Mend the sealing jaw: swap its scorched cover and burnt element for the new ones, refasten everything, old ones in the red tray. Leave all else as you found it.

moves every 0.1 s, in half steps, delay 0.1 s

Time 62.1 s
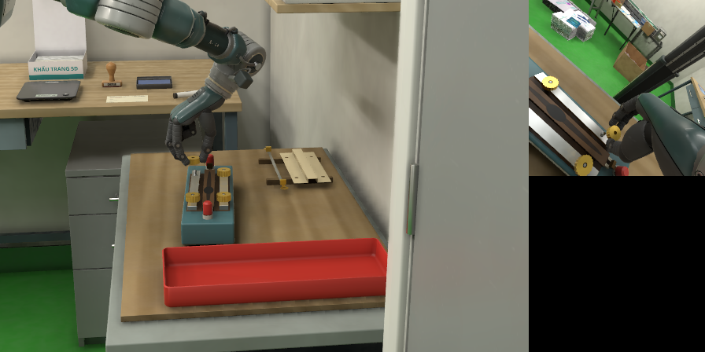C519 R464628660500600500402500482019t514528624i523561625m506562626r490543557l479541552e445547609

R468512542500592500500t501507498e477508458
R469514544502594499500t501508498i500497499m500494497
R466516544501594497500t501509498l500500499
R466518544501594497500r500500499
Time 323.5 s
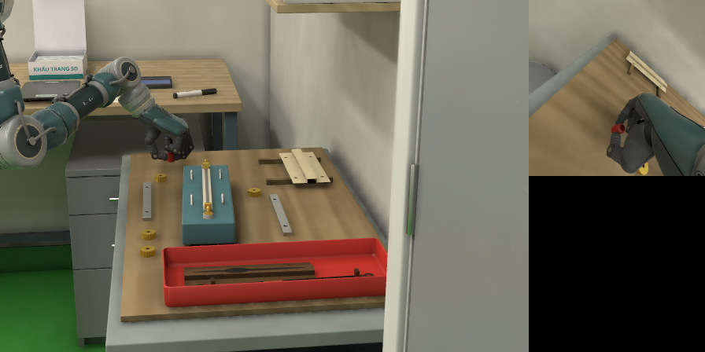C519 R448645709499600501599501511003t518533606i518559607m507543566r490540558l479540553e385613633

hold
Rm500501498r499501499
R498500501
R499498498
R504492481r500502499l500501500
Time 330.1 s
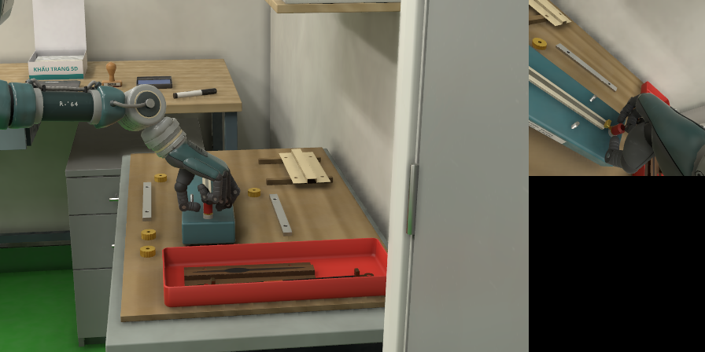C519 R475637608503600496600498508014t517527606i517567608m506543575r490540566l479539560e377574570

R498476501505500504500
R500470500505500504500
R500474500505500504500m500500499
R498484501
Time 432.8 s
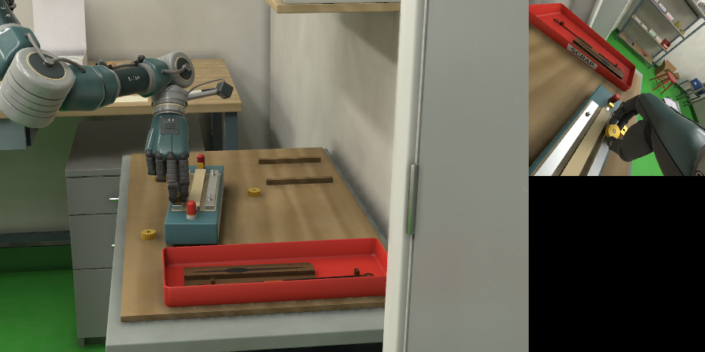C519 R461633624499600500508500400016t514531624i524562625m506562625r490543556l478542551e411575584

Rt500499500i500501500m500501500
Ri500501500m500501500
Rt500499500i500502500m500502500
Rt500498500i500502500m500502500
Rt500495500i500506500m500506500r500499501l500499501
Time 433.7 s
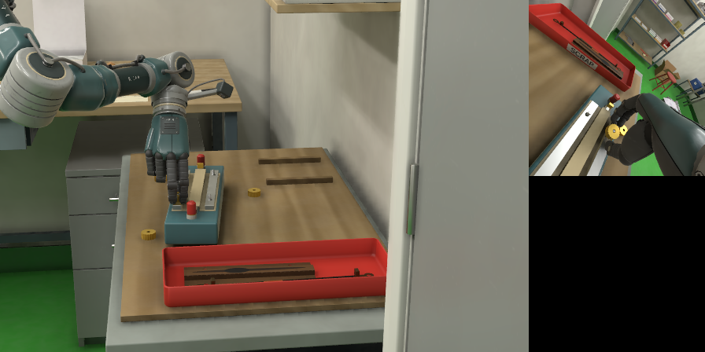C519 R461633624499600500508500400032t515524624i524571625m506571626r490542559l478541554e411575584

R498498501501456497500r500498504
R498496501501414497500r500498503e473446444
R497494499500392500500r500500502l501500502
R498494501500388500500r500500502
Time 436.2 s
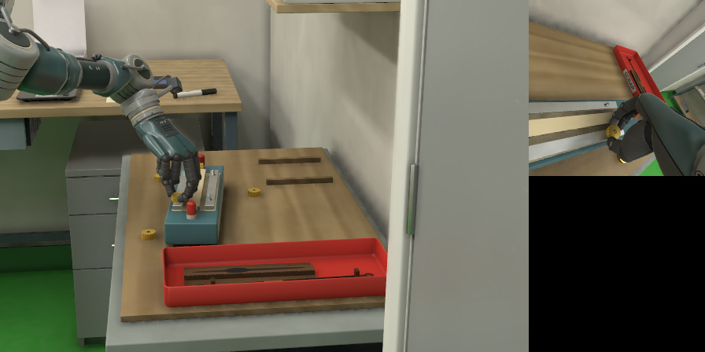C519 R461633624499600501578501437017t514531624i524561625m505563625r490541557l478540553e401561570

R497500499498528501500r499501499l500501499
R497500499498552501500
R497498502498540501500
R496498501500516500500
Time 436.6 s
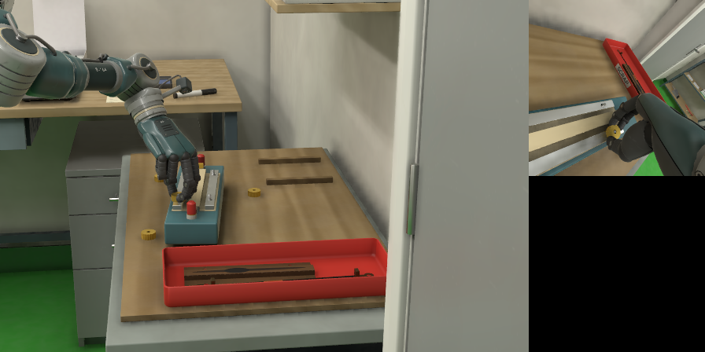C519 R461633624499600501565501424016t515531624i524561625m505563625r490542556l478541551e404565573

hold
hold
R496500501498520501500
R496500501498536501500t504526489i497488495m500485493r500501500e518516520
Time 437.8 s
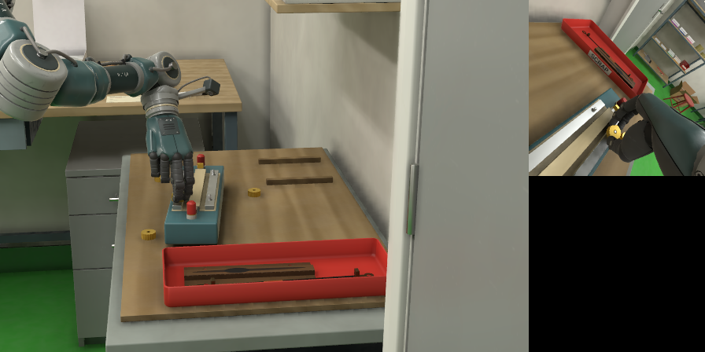C519 R461633624499600501531501405016t515532623i523561624m505563625r490543556l478542551e409571580

hold
Rt503520493i499491497m500489495
Rt501507498i500497499m500496499
Rt500499500i500501500m500501500
Rt500499500i499501500m500501500
Rt500499500i499502500m500502500
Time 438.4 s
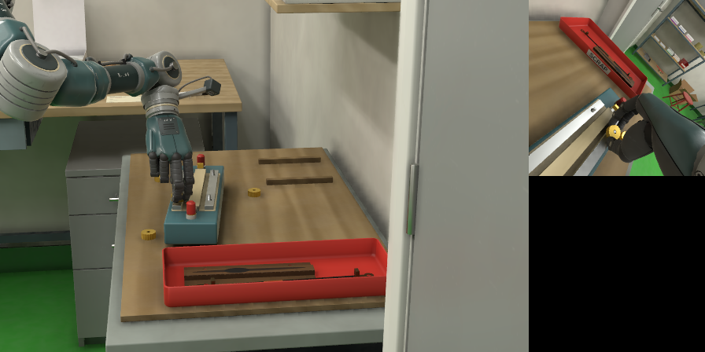C519 R461633624499600501530501405019t515530624i524562625m505564625r490543556l478542551e409571580

Rt500499500i499502500m500502500
Rt499495500i500505500m500505500r500499501l500499501
Rt500493500i500507500m500505500r500500503l500500503
Rm501504500r500499504l500499504
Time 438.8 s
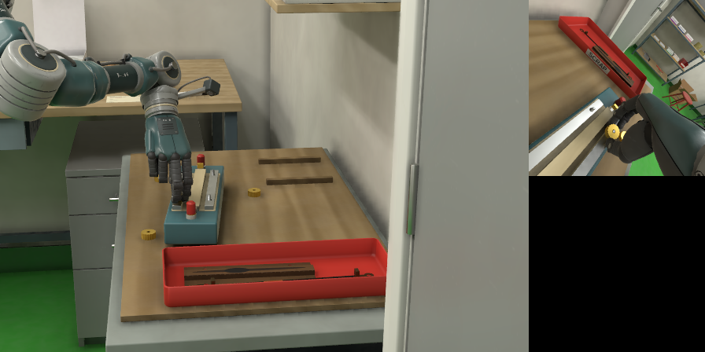C519 R461633624499600501530501405025t515527624i523566625m505567625r490543556l478541551e409571580

Rt500498500r500498507
R499496503l501498504
R498482501r500499505
R492468496500504500500r500500502l501499503
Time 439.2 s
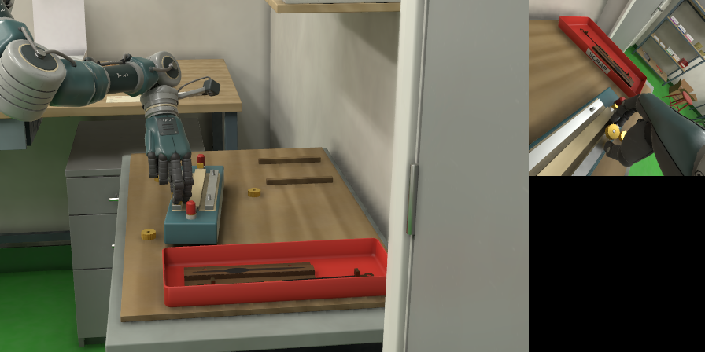C519 R461633624499600501530501405034t515522624i523571625m506571625r490540563l478540556e409571580

R475472476499512498500r500500502
R457490459499518498500
R447518449500520500500l500500501
R449538452500520500500e464482471
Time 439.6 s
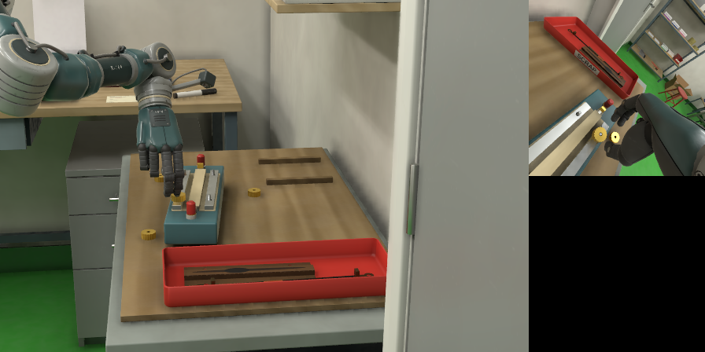C519 R456628619499600500523500403034t515522624i523572625m506571625r490540566l479539559e405568576

R464546466500516500500
R480544484
R492540496498504501500
R497534499
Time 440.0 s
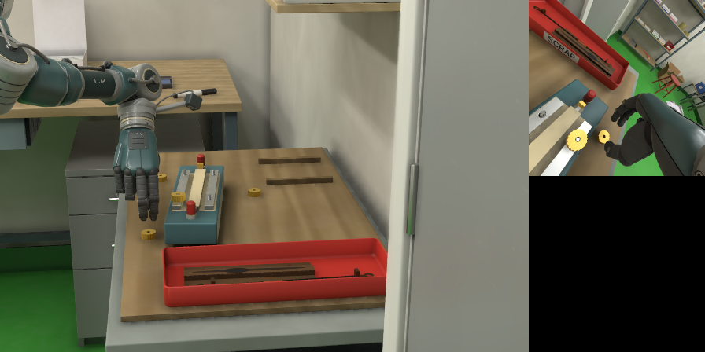C519 R449637611499600501512501401034t515522624i523572625m506571625r490540566l478539559e400567572

R498520501
hold
hold
hold
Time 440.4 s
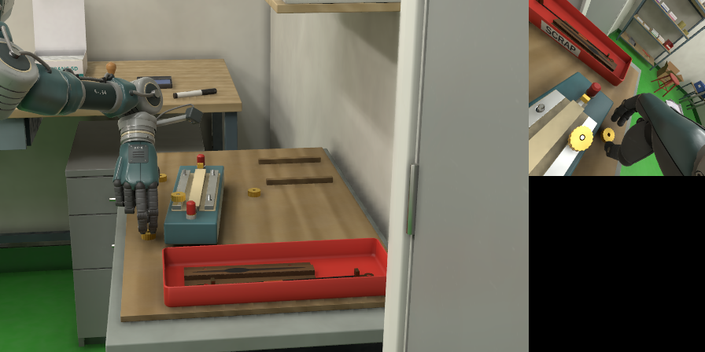C519 R448642611499600500511500401034t515522624i523572625m506571625r490540566l478539560e400569573

hold
hold
R498496501
hold
R498498501
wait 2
R498508504
R497518507
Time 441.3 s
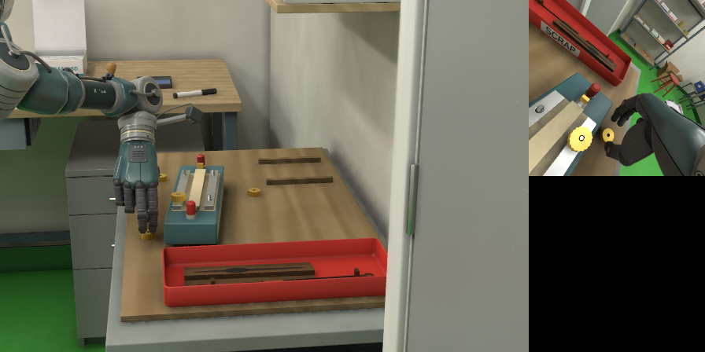C519 R448642611499600500511500401034t515522624i523572625m506571625r490540566l478539560e399569573

R498524504
R499522503
R497512502
R497504502
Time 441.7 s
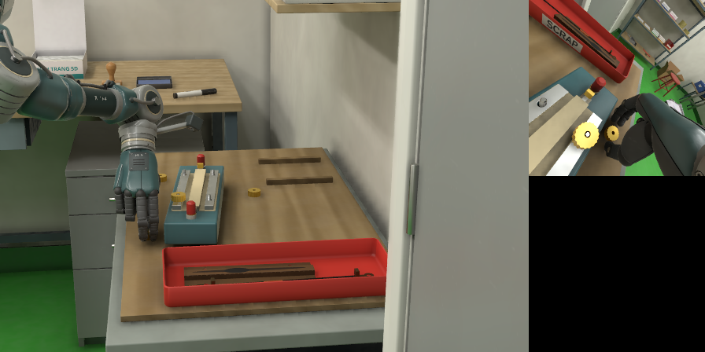C519 R448646611499600500511500401034t515522624i523572625m506571625r490540566l478539560e400571575

Ri500501500
Rt500504500i500499500m500498500r500500499l501500499
Rt501509499i500497500m500496499r500500497l501500497
R498500501i500496500m500496499
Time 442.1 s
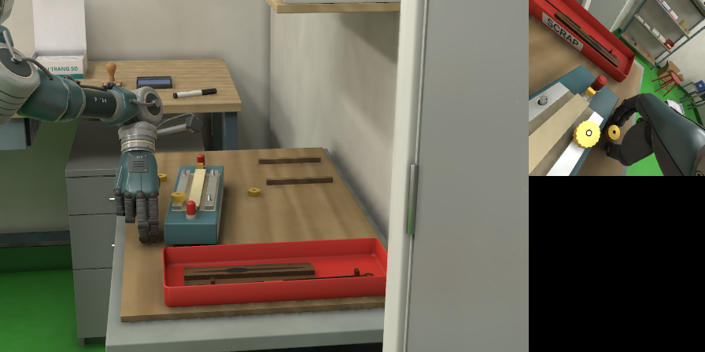C519 R448646612499600500511500401033t515523624i523571625m506570625r490540566l479539559e399571575

R498494501t501508499i500496500m500496499r500500497l501500497
R497488502t500505499i500496499m500496499r500500497l501501497
R498482501t500504499i500496499
R498478501t500501500i500498500m500498500r500500497l500500498
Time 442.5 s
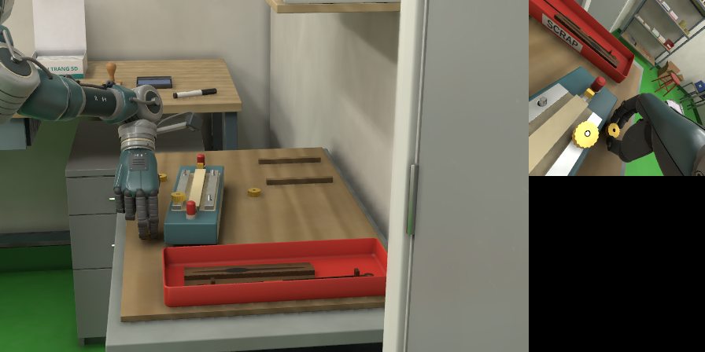C519 R448645611499600500511500401021t516531623i523567625m506566624r490540562l479540555e399571575

R499474503r500501497l500500498
R499472503t500502500l500501498
R498480501t500504499i500498500m500498500r500501498
Rt500502500i500499500m500499500r500502499l500501500
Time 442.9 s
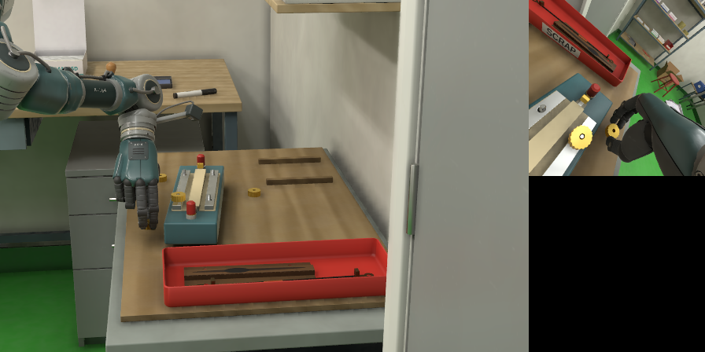C519 R448640611499600500511500401021t516531623i524567625m506565624r490541559l479540552e399569574

Rt500502500r500501500l500500501
R498498501t500503500i500498500m500498500
R498494501500498500500t500502500i500499500m500499500
R499478503500488500500t500502499r500500501
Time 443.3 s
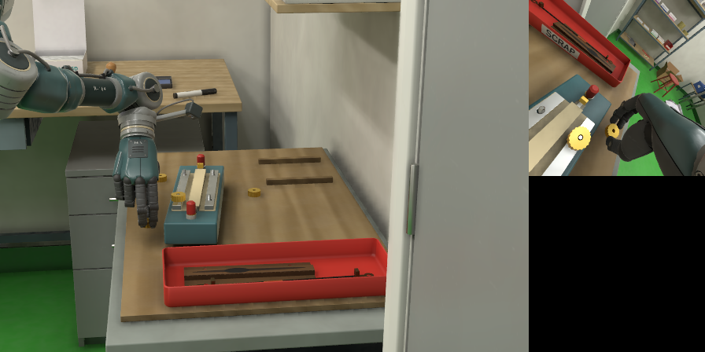C519 R448640611499600500512500401020t516531624i524566625m506565625r490542558l479541553e399569573

R503460505502474499500t500503499
R509454506502450499500t501504498i499498499m500498499r499500500
R513458508499428498500r500500499
R515470509499414498500t500505499i500497499m500496499l500501499
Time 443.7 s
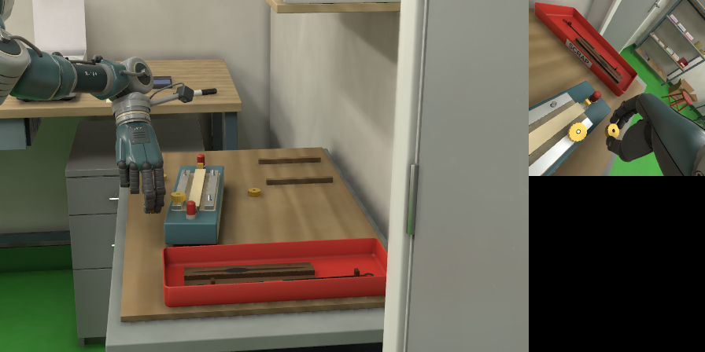C519 R450632612499600501537501407020t516531623i523566625m506565625r490542559l479541553e398563570

R517478511502408499500r500501499
R517484511502406499500t500507499i500496500r500501498
R517484511502406499500t501508498l500500499
R517486511502408499500i499496499m500496499
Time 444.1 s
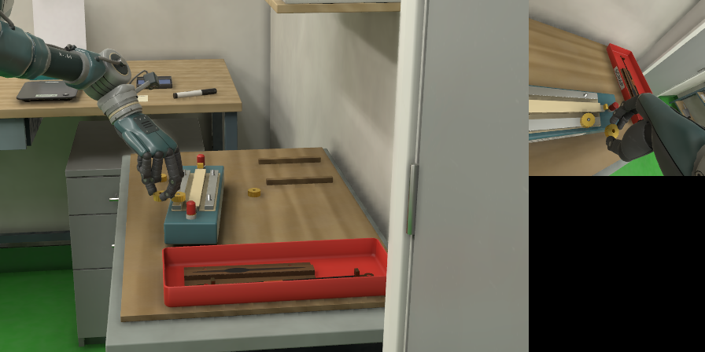C519 R454628614499600501587501450019t516531624i524566625m506564625r490543557l478541552e391550563

R515490509502408499500t501509498i499495499m500495499
R515494509502414499500r499501499
R514496507502422499500l500501499
R513498506502432499500
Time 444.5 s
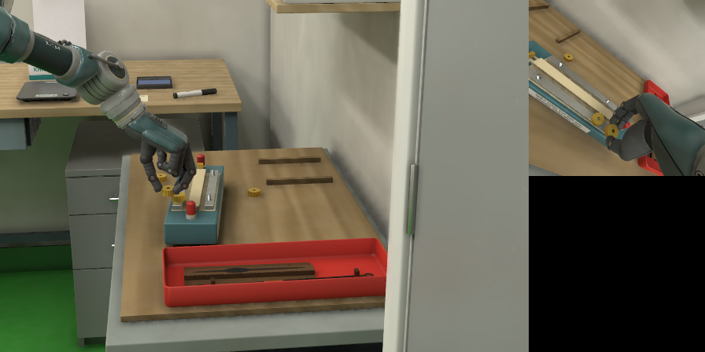C519 R457626616498600501599501513018t516531624i524565626m507564625r490543556l478541552e384538559

R510498505503444498500
R510498505501450497500
R509498506501454497500
R509498506501454497500
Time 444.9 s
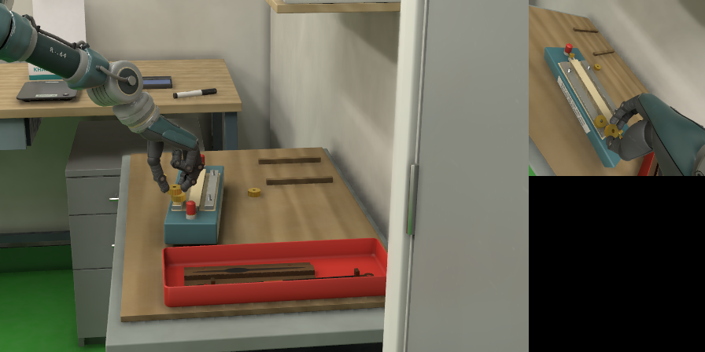C519 R460626617499600501586500551018t516531624i524565626m507563625r489543556l478542551e384537559

R507498507500452500500t500507498i500497499m499496498
R507498507500452500500t500508498i500496499
R505498508502452499500
R508498509501440497500i499496499e531520511
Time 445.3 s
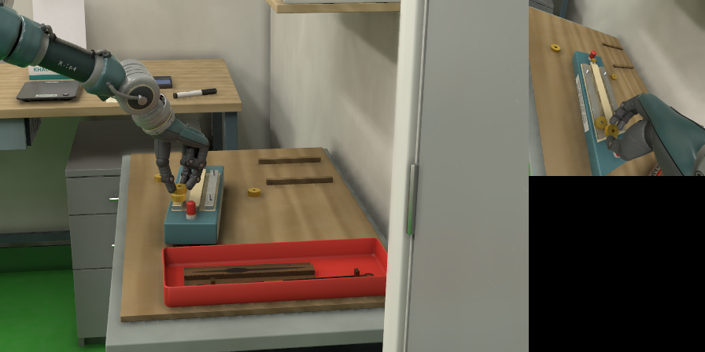C519 R462626617499600502564499577018t516531624i524565626m506563625r489543556l478542551e387539560

R512498511501424497500m500497499e545534518
R518496512501412497500t501507498i499497499
R516498513502408499500t501508498i499496499
R517496511501408497500t501509498m500496499
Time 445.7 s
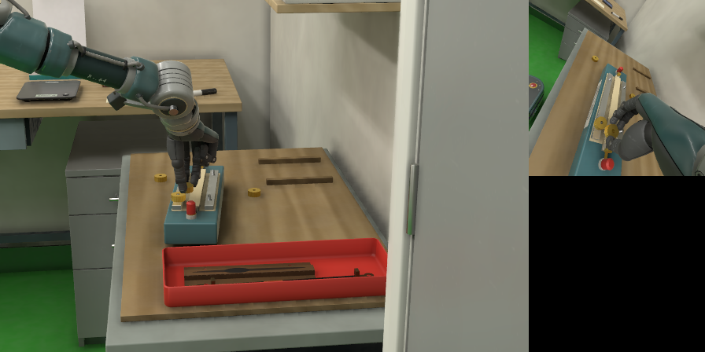C519 R465626619500600502513498599018t516531624i523566625m506563625r489543556l478542551e395546563

R517498511501406497500
R515498509498406497500i500495499
R517498511498406497500t500509497e581522562
R515498509498406497500e577512562
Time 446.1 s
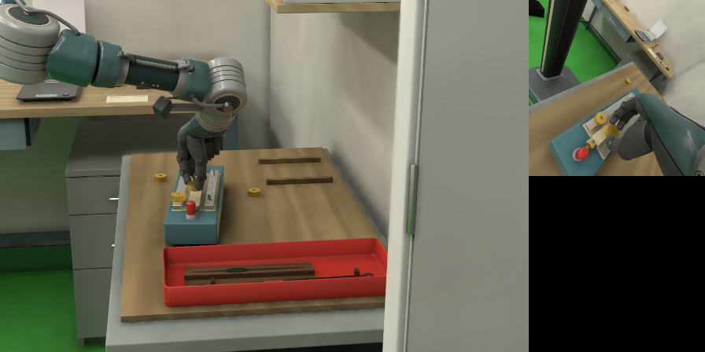C519 R470626621500600503448497585018t516532624i524566626m506563625r489543556l478542551e410556573

R515498509498406497500e572508563
R515500509498408497500e564506561
R515500509498408497500e557500558
R512506507496424498500
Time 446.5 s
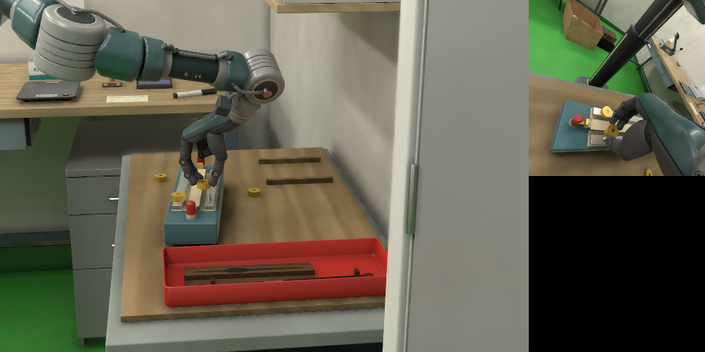C519 R474626623500600504406499534018t516532624i524565626m506563625r489543556l478542551e425557585

R508516504496448498500
R504518502499472498500t500508498
R500510500t500506498i499496499m500497498
Rr500499501l501499501
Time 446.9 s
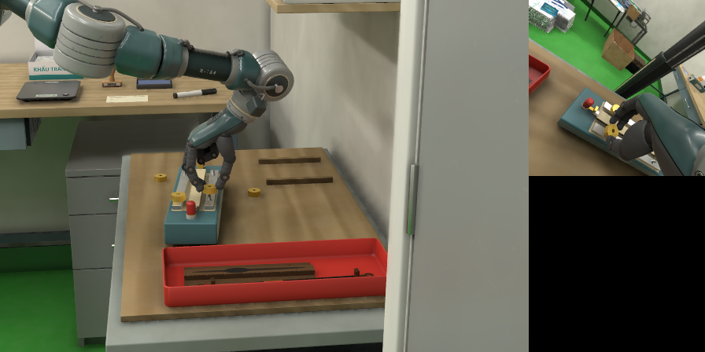C519 R476629623500600504400500501018t516531624i524565626m506563625r489543556l478542551e431558592

R497498502497500499500
hold
hold
hold
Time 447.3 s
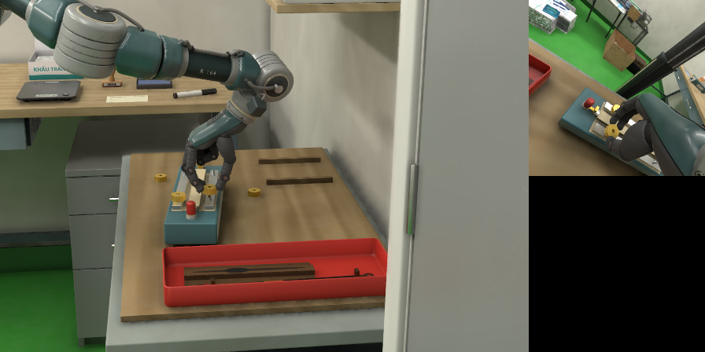C519 R475629623500600503400500501019t516531624i524565626m506563624r490542557l478541552e431558593

R497500502499500496500
R494502502497500492500
R494506502
R497512502
hold
